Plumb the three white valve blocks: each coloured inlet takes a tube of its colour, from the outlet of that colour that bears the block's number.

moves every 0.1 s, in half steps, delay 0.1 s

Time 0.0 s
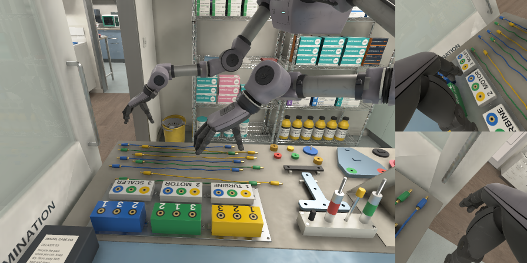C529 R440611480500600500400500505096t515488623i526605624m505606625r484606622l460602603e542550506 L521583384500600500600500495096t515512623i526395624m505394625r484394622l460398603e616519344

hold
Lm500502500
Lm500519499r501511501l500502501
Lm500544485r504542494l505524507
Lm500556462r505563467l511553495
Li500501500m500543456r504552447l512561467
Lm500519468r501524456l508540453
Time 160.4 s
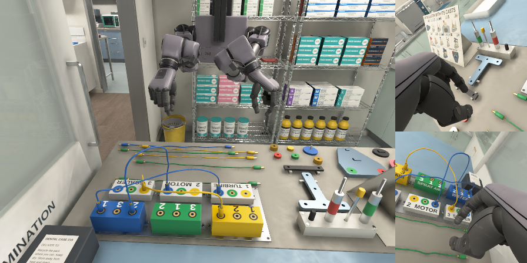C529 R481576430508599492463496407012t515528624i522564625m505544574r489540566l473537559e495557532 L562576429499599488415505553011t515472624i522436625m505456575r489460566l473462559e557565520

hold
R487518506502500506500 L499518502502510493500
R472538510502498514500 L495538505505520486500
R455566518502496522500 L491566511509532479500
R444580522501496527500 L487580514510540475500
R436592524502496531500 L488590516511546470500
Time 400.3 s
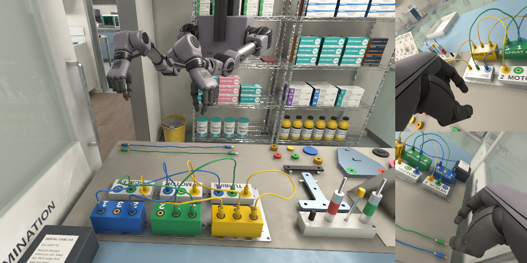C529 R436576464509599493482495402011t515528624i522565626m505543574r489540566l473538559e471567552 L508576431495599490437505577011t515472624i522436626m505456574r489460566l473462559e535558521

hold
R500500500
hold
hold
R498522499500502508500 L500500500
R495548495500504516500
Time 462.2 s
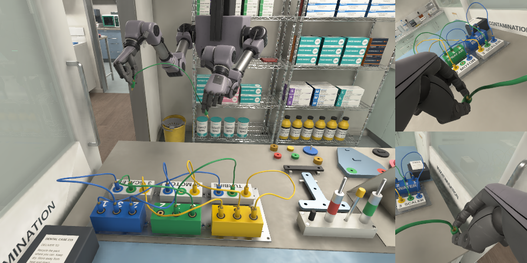C529 R439563472531590470423505437001t513534625i521556626m505544564r488543557l472540552e476569557 L512582452479598498521507598002t513467624i521445625m505455563r488457556l472460551e544589536

R461460494501534502500 L431426513516478529500t503488497i499511496
R470468496501526502500 L444440509513482524500t503486496i499513495m500500499
R481482499500516500500 L467462507510488514500t503485496i499514494
R492492500 L484482502t503485495i499515493
L496496501501500502500t503490497i499511496
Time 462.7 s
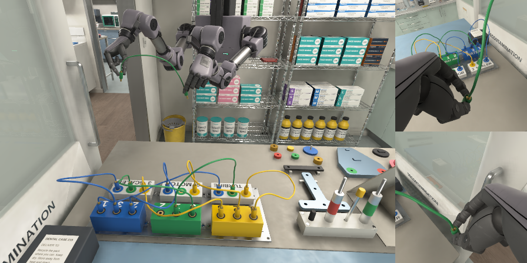C529 R430554471522590463409505459001t513534624i521556626m505544564r488543557l472540552e474561554 L495565455458591505503496600001t513466624i521445626m505455563r488457556l472460551e534577534

Lt503494499i499507498
Lm500500501
Lr500500501l500500501
Lt503493498
B505502505
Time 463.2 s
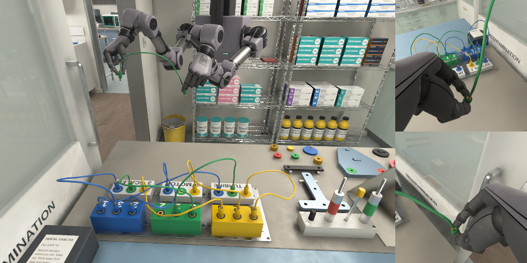C529 R430554471521590463409505459001t513534624i521556626m505544564r488543557l472540552e474560554 L495565455457590505503496600002t513467625i521445626m505455563r488457556l472460551e534576534

B515505514
B528509526
B540514537
B549518547
B556521554
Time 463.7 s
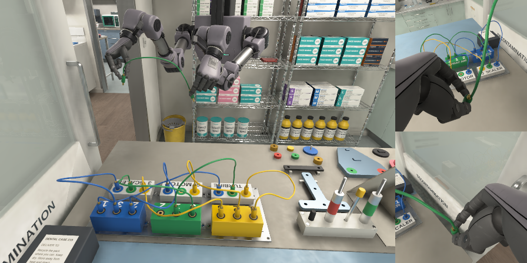C529 R439554453524590464412505453001t513534624i521556626m505544564r488543557l472540552e477561539 L504565442457590502496496600002t514467624i521444626m505455564r488457557l472460552e538576523

B561523559
B562524560
Lt501493498m500501501 B562524561
B558522556
R499502502 B552519551
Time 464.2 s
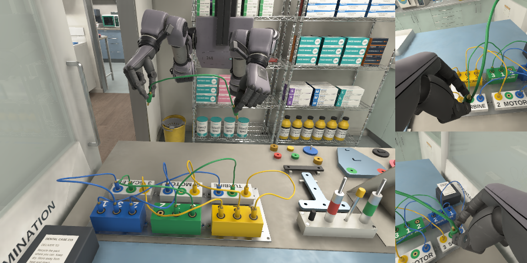C529 R473554403531590470423505436001t513534624i521556626m505544564r488543557l472540552e493560495 L540565405457590493476496597002t514467624i521444626m505455564r488457557l472460552e557576491

B542515541
B532511531
B520507519
hold
hold
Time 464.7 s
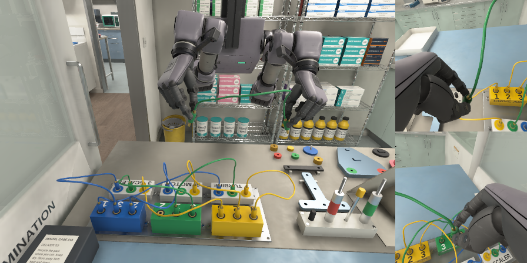C529 R502553373534590474432505426001t513534624i521556626m505544564r488543557l472540552e509560468 L568565384459590488463496593002t513467624i521445626m505456564r488457557l472460552e573576473

hold
R500500500498500501500
hold
hold
hold
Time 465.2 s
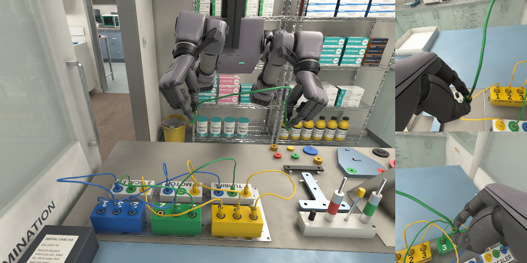C529 R502554374534590474432504426001t513534624i521556626m505544564r488543557l472540552e509561468 L568565385459590488463496593002t513467624i521445626m505456564r488457557l472460552e572576473

R487508491497508497500 L492504500501502504500
R471520479494520491500t502510498i499489496 L484510500500506508500t501491498i499508497m500499499
R454534467488532485500t502510497m500501499 L473516501499510513500i499509496r500500499l500500499
R443544459485540481500r500500499 L469520500500512515500
R438562455484546479500l500500499 L463522502501512518500t503491497m500500499
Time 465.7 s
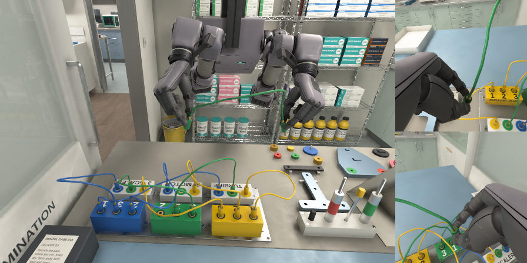C529 R497557370535587466424505435001t512534625i521556626m505544564r488543557l472540552e507563468 L564567385454588489467494594002t512466624i521445626m505455564r488457557l472460552e573578473

R443572458484544479500t503512497i499487495m500500499 L463522502501512518500
R453594465485540481500t504514496i499485494 L463522502501514518500
R465606476486534485500t504516495i499483493 L463524502501514518500
R474618482489530489500t504518494i498481492 L463522500499512519500
R479616485491526490500t505520493i499480490 L465522499499512519500
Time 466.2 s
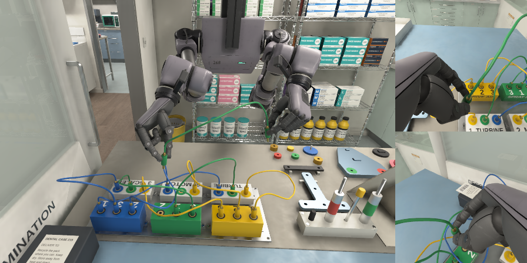C529 R485574360533576445408512462000t512535624i521555626m505545563r488543556l472540551e501571470 L555571386441581495478490597002t512466624i521445625m505455563r488457556l472460551e573581476

R487602489494516493500t506521492i498479490 L467520501500512516500
R492590494495508495500 L473518499500510515500t503490497i499509496
R498566499498504499500 L479512499501508510500t503491498i499508497
R500544500t508515496i499486494 L488508501500504506500
R500516500t507509498i499491496 L494502500
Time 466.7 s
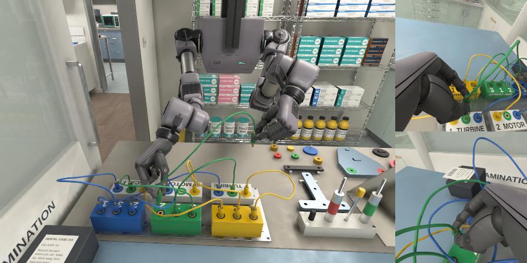C529 R480602356529570435404517476000t510536624i521554626m505545563r488543556l472540551e500578474 L546577386430571502490487599002t513466624i521445625m505455563r488457556l472460551e574584477

L498502499501500502500
Rt506511497 L500500500
hold
hold
hold
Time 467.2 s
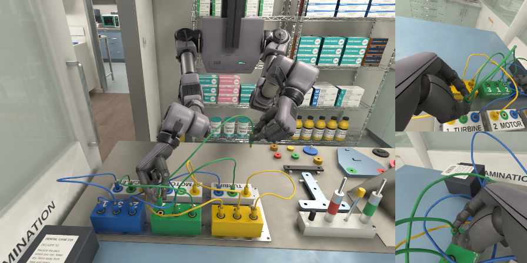C529 R480604356528571435404517476001t513534625i521556626m505545563r488543556l472540551e500579474 L545577386429570502491487599002t513466624i521444625m505455563r488457556l472460551e574585478

hold
L501500502
R500498500
hold
hold
hold
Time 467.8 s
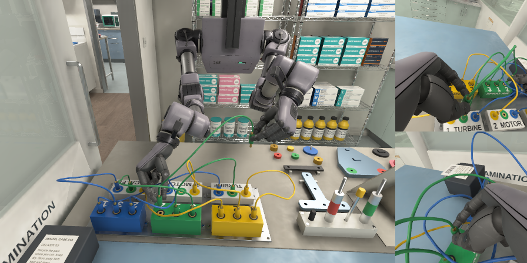C529 R480604357528571435404517476001t513534625i521556626m505545563r488543556l472540551e500579474 L545577386429570502491487599002t513466624i521444625m505455563r488457556l472460551e574585478

R500506500
R500512500t503511497
R500516500
R500516500
R500516500
R500514500
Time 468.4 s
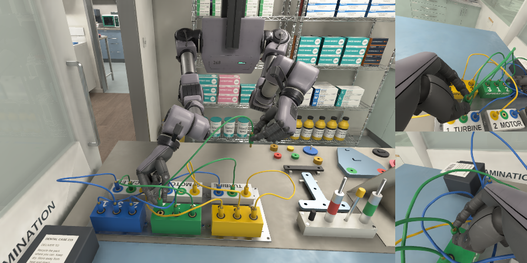C529 R480606356528571435404517476001t513534625i521556626m505545563r488543556l472540551e500579474 L545577386429570502491487599002t513466624i521444625m505455563r488457556l472460551e574585478

R500510500
R500508500
hold
hold
hold
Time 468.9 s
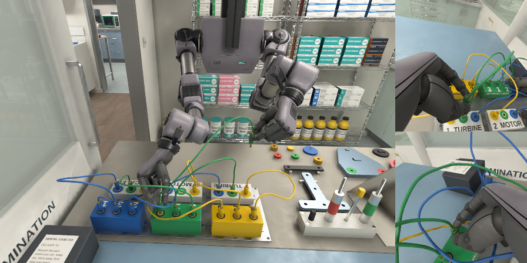C529 R480609356528571435404517476001t513534625i521555626m505545563r488543556l472540551e500579474 L545577386429570502491487599002t513466624i521444625m505455563r488457556l472460551e574585478

R501504502
R501506502
R500506500t503512497i499488496
R500506500t503514496i499487495
Rt504516495i499485494
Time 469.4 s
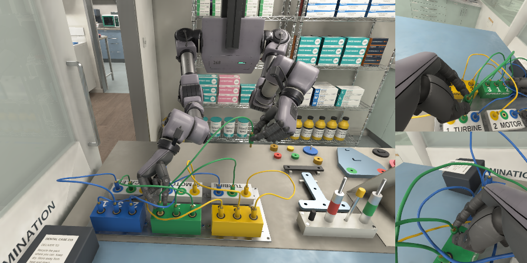C529 R480609356528570435404517476001t513534625i521555626m505545563r488543556l472540551e500580475 L545577386429570502491487599002t513466624i521444625m505455563r488457556l472460551e574585478

Rt504519494i499483493
Rt504521492i498480491
R500508500t505527489i498475487
R498512501t506528489i498474487
R499516502
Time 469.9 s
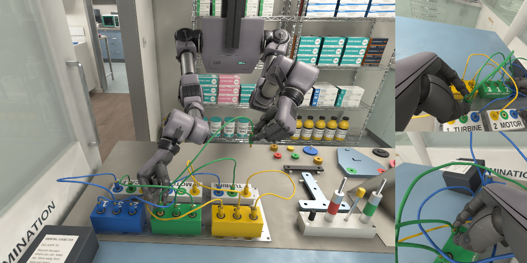C529 R480609356528570435404517476000t511535624i521554626m505545563r488543556l472540551e500580475 L545577386429570502491487599002t513466624i521444625m505455563r488457556l472460551e574585478

R497520503
R499522502
R499524504
R499522504
R499526504
